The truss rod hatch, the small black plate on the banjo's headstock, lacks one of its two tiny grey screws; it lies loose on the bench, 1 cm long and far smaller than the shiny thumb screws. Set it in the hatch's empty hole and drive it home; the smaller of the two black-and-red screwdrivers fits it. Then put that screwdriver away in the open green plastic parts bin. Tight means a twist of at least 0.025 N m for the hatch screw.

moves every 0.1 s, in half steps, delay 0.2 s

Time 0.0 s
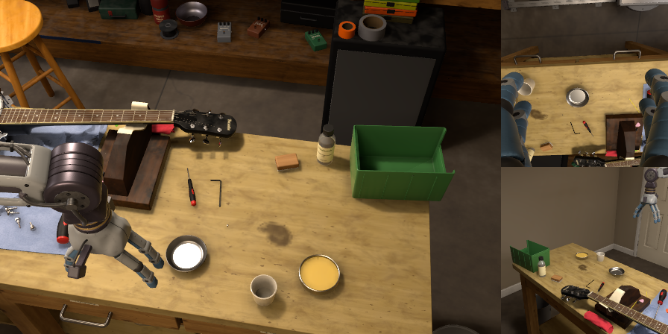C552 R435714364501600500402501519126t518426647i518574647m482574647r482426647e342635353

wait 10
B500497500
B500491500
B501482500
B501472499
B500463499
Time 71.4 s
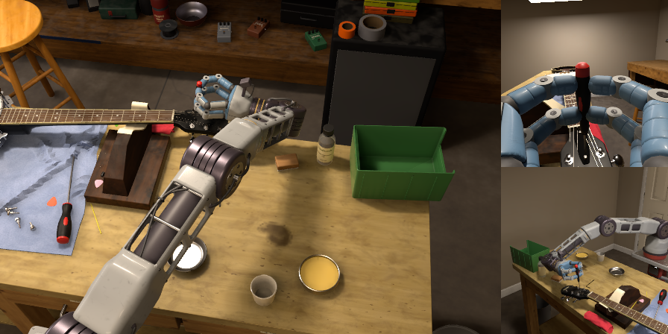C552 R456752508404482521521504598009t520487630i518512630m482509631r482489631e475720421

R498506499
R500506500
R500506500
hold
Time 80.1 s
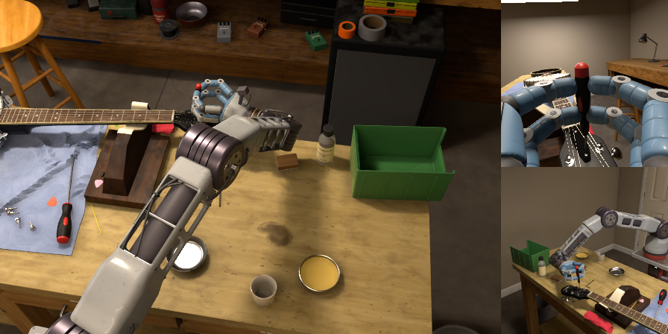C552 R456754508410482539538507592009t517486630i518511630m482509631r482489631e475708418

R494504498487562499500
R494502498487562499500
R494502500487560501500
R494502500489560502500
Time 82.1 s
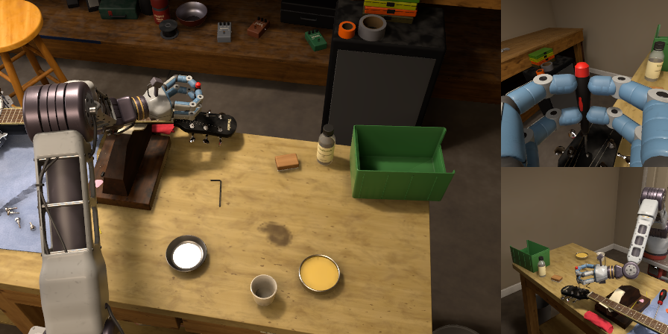C552 R458754509590517541540509409009t521486630i518511630m482509631r482490631e412675416

R499502504491550501500
R499500502494536500500
R502494501496520499500
R502490501
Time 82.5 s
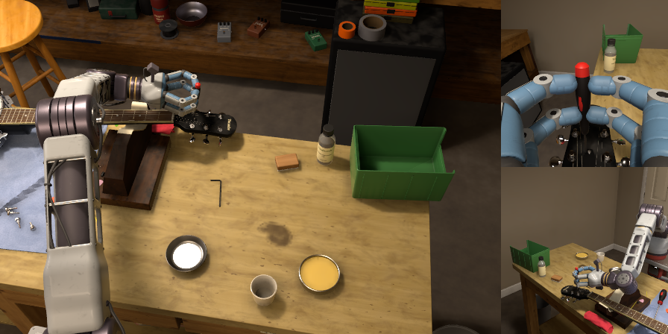C552 R458755508598519501501502400009t521486630i518512630m482509631r482489631e409693426

R503486499504488500500
R503490499507468498500
R501492496510450497500
R500498496513436499500
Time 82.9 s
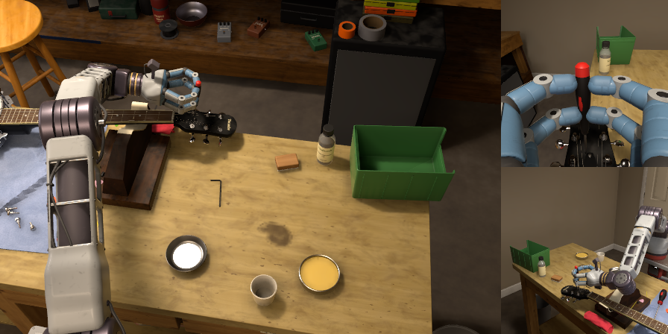C552 R459753508598519502502503400010t521486630i518512630m482509631r482489631e409695427

R500498494515428501500
R502502494513426501500
R502502494511428500500t497517489i501473478m501478484r501525480
R501502496511430500500
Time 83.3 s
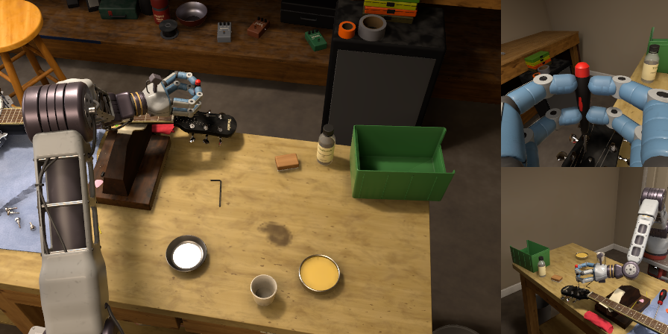C552 R458752509586515549548511413010t521486629i518512630m482509631r482489631e412675416

R503500497513432501500i501474478m501478484r501525479
R505502498513434501500t501517489i501474478m501478484r501525480
R505500498513434501500
R504500500513432499500
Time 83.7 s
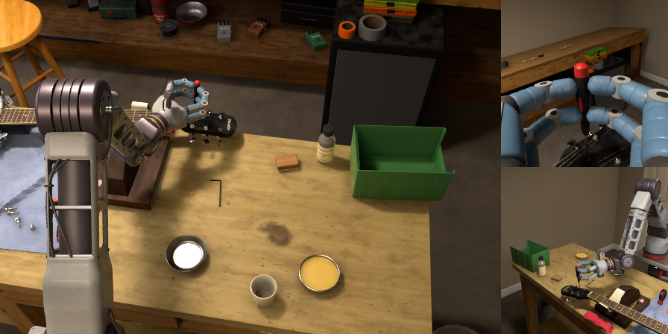C552 R458752509556509582580517443010t516486630i518511630m482509631r482490631e423665409

R506498500513432499500
R506498500515432499500
R506498500515430499500
R508498501515426499500
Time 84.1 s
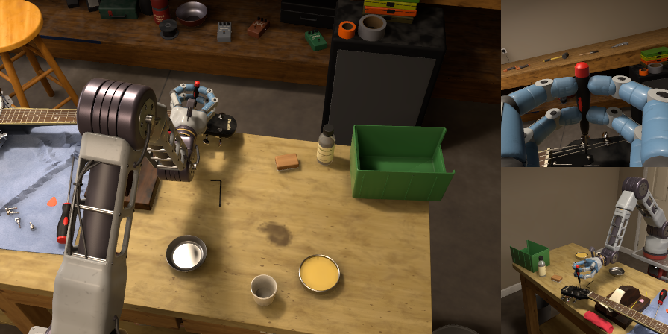C552 R457752509506500600598520494009t518487630i518511630m482509631r482489631e440666407

R510498502515422499500
R510498502518420498500
R509498504518418498500
R509500504517420500500
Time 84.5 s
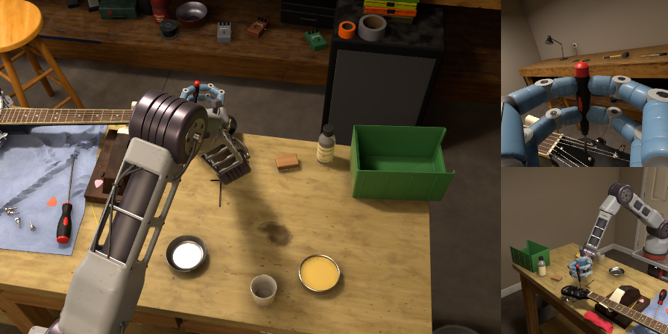C552 R456751509454491588586517547009t518487630i518511630m482509631r482489631e460675408

R509500504515428499500
R507500503515436499500
R506500502513444501500
R503502503508452501500
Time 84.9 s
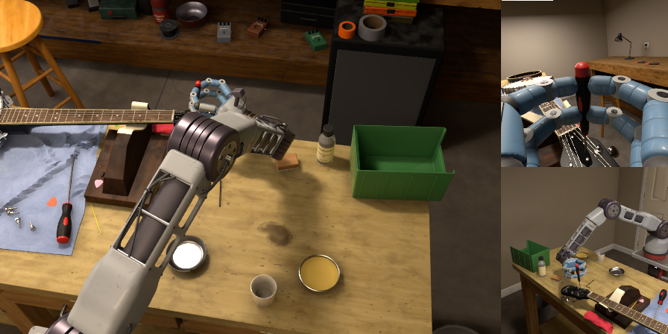C552 R456751508415484549549509587009t518487630i518511630m482509631r482489631e473696414

R500500500506470500500
R500500500504488500500
hold
hold
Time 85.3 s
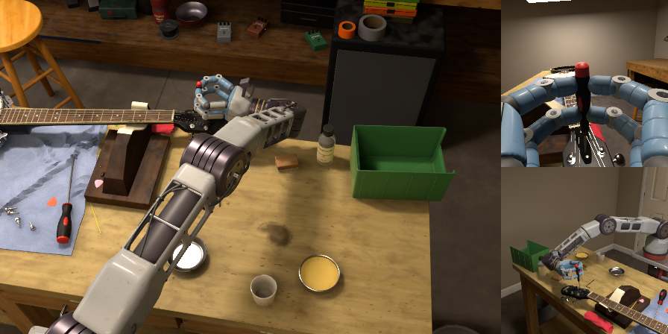C552 R456751507404482522521504598009t518487630i518512630m482509631r482489631e475718420

hold
R497504501499500502500
R497508503
R497508503
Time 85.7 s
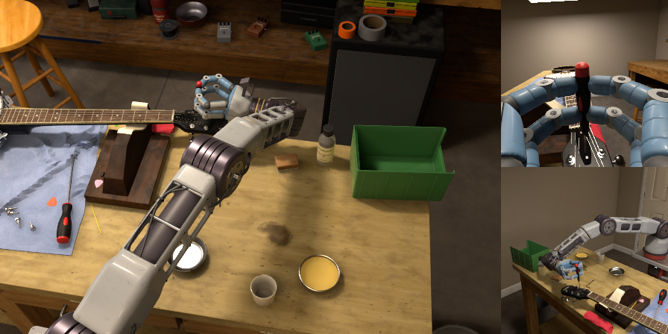C552 R456751507404482521521504598009t518487630i518512630m482509631r482489631e475719421

R499504502
R500506500
R500508500
R498506499
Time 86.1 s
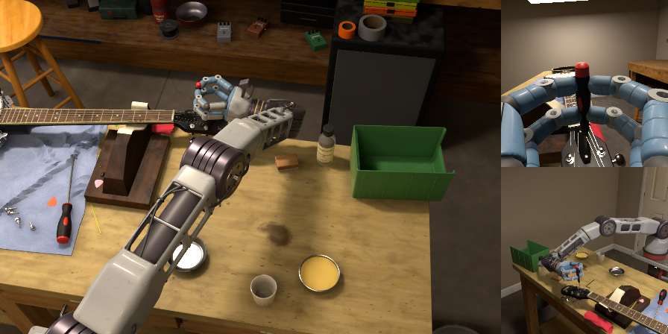C552 R456753508404482521521504598009t518487630i518512630m482509631r482489631e475721421

hold
hold
R500504500498512499500
R498502499496526500500t500517488m501478485
R499502497491542501500
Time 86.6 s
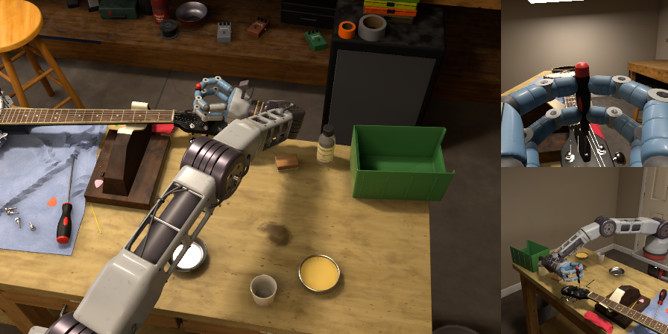C552 R456754508404482521521504598009t518487630i518512630m482509631r482489631e475721421

R499502497489552500500
R497502497489558500500
R496502499489560500500
R494502498487562499500
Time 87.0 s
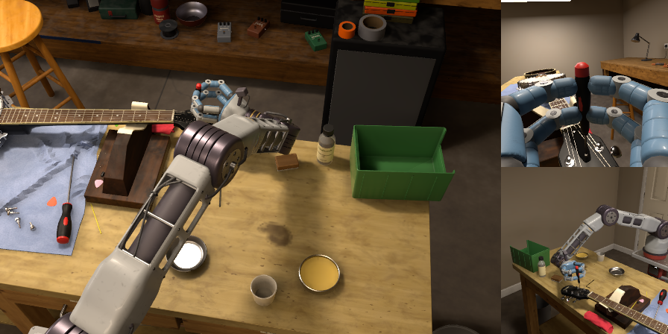C552 R456754508414483548547509588009t517486630i518511630m482509631r482489631e474702416

R494502498487562499500
R494502498487560499500
R496504500489560502500
R496504500489560502500
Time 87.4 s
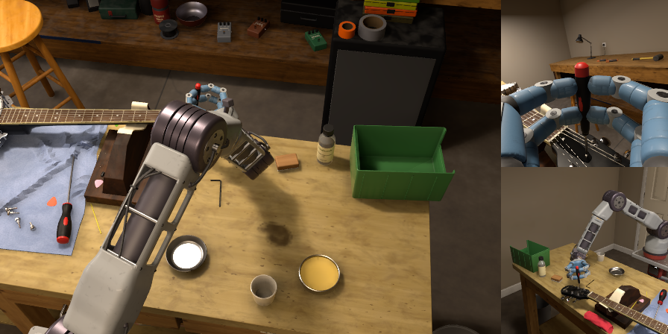C552 R456754509444488582580515557009t517486630i518511630m482509631r482490631e466683410

R496504500487562501500
R495504502487562499500
R495504502487562499500
R495504502489562502500
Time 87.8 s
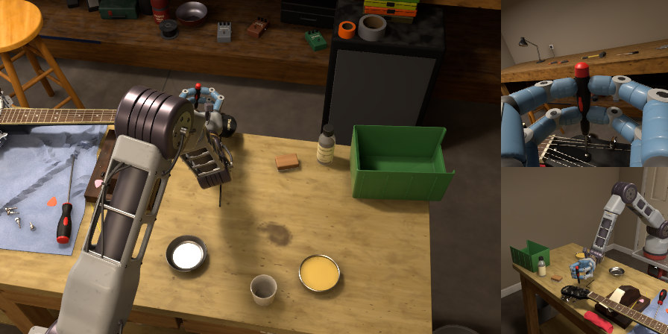C552 R457754509484496599597519516009t517486630i518511630m482509631r482490631e452671408

R495504502489564502500
R495504502489564500500
R495504502489564500500
R497504503489564502500
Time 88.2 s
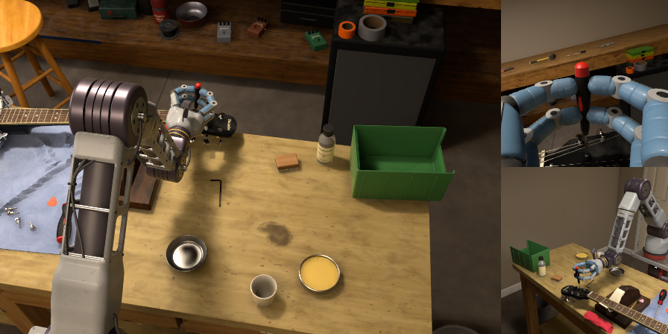C552 R457754509528504596594519471009t517486630i518512630m482509631r482490631e434666409

R496502505489564502500
R496502505489562500500
R494502504489562500500
R496502505489564500500
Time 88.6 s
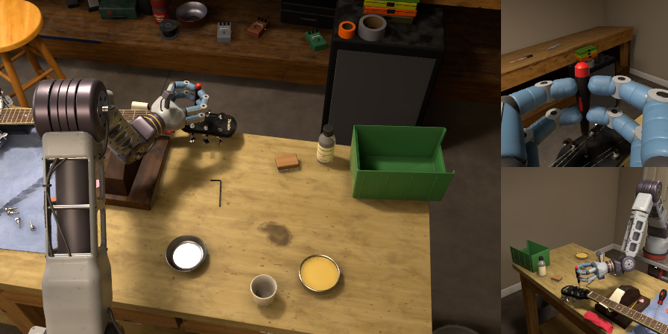C552 R458754509567512573571515432009t517486630i518511630m482509631r482490631e419668411

R495504507489564500500
R495504507489562500500t502517487
R498504506489560500500
R498504506491552501500
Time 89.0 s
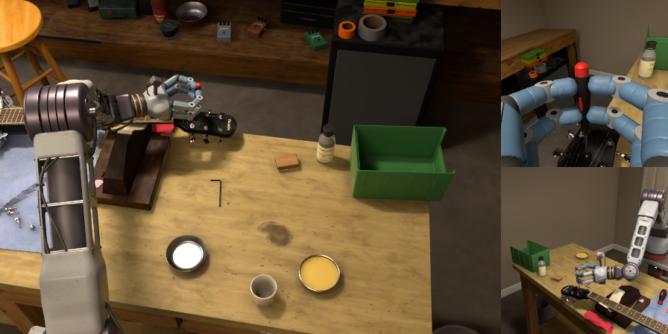C552 R458754508592517535534508406009t517486630i518511630m482509631r482490631e411679418

R499502504496538500500
R499498502498522499500
R499494502501508498500
R502490501504488500500
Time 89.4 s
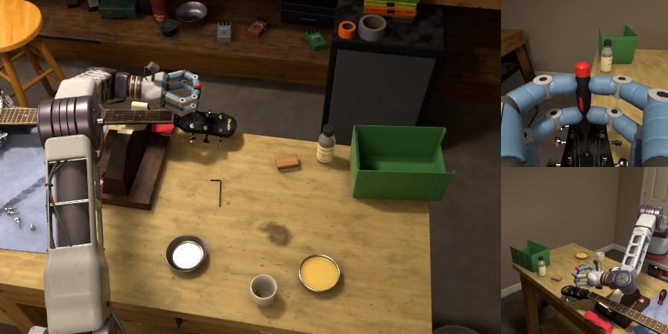C552 R458754508598519499499501400010t520486629i518512630m482509631r482490631e409695427

R503488499509470499500
R501490496511450498500
R501498498513436499500
R501498496513430501500t498517489
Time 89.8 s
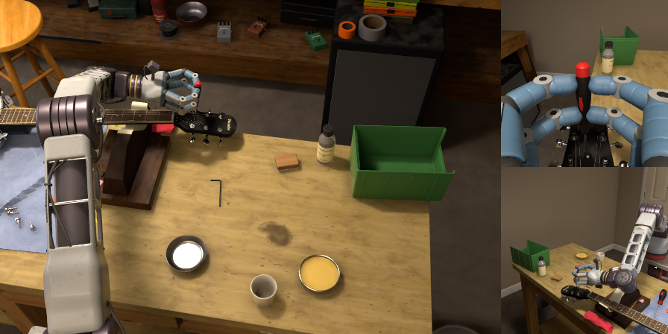C552 R459753508598518507506503400010t520486629i518512630m482509631r482489631e409690425

R501500496513426501500
R502500494513428501500
R504502495513432501500
R505502498513432501500
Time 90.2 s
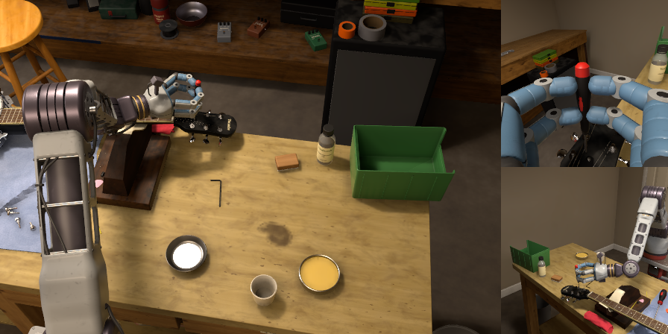C552 R458752509583514555553512416010t518486629i518512630m482509631r482490631e414671414

R505500498513432501500
R504500500513434499500
R504500501513434499500
R506498500513432499500
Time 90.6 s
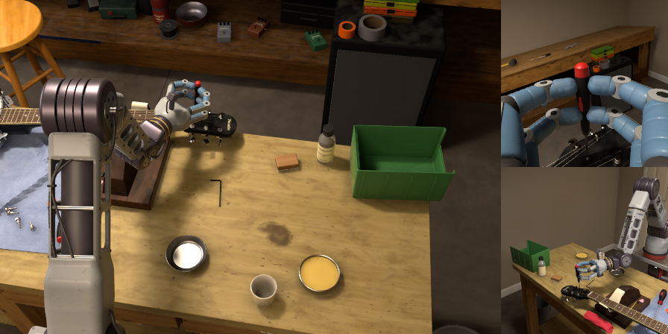C552 R458752509546508588587518453009t517486630i518511630m482509631r482490631e427664408

R506498500515430499500
R507498503515428499500
R507498503515426499500
R508498501517422500500
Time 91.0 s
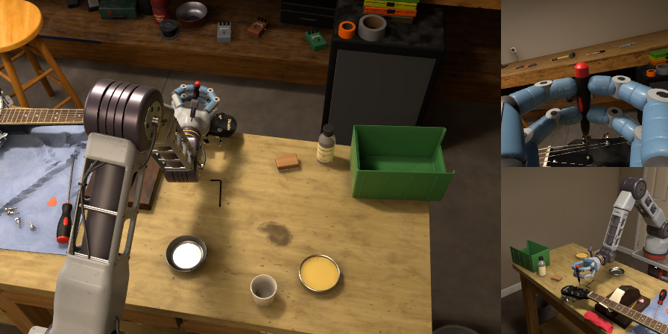C552 R457752509499499600598520501009t517486630i518511630m482509631r482490631e446667407

R507498503518420498500
R509498504518420498500
R509498504517422500500
R509500504515428499500
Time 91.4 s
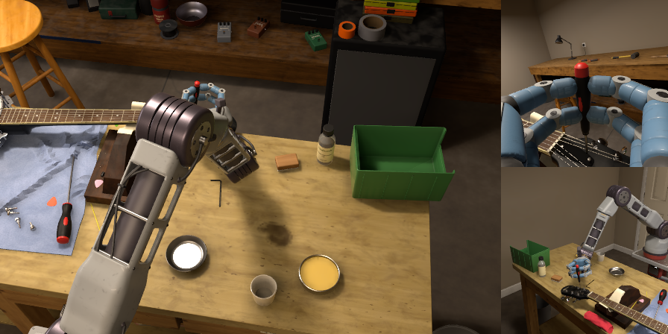C552 R456752509447489584583516554009t517486630i518511630m482509631r482490631e465680409

R506500502515434499500
R504500501513444501500
R501502503510454502500
R502498501506470500500t502518487i499474479m499478484r499525480
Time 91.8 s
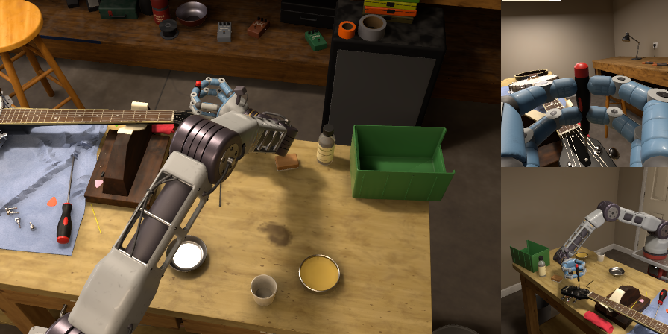C552 R456751508412483544544508590009t517486630i518511629m482509631r482490631e474703416

R500500500504486501500
hold
hold
R500500500
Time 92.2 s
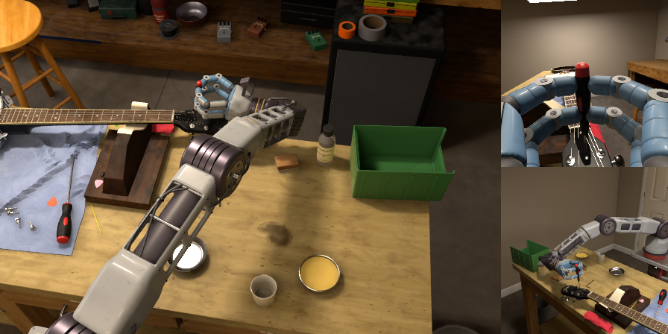C552 R456751507404482521521504598009t519486630i518512630m482509631r482489631e475719421

R501504503
R501508503
R499508502
R499506502
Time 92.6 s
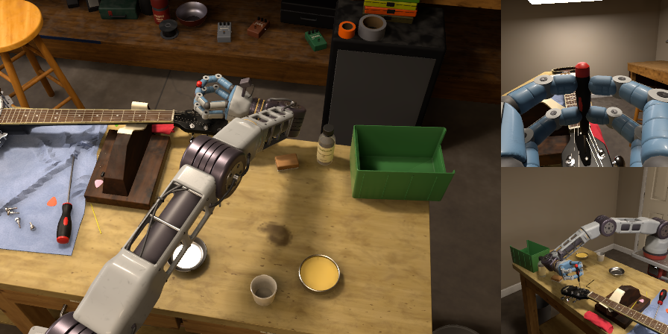C552 R456752508404481521521504598009t520486630i518512630m482509631r482489631e475720421

R497506501
R498508499
R498506499
R500506500
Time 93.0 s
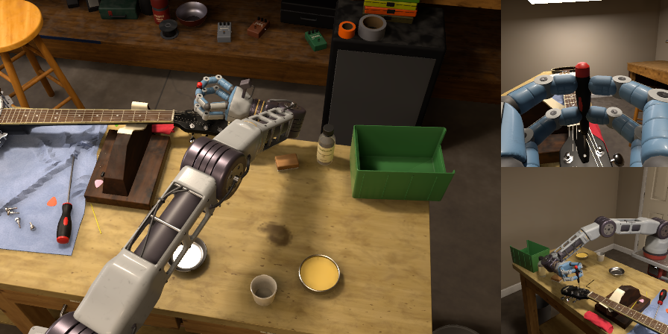C552 R456753508404481521521504598009t520486630i518512630m482509631r482489631e475722421

hold
hold
R500502500496512499500
R500502500494526500500
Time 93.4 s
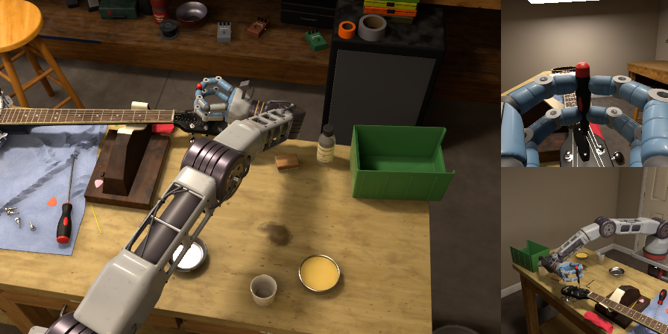C552 R456754508404481521521504598009t520486630i518512630m482509631r482489631e475722421

R499502497492542499500
R497502497489552500500
R496502494489558500500
R497502497489560500500
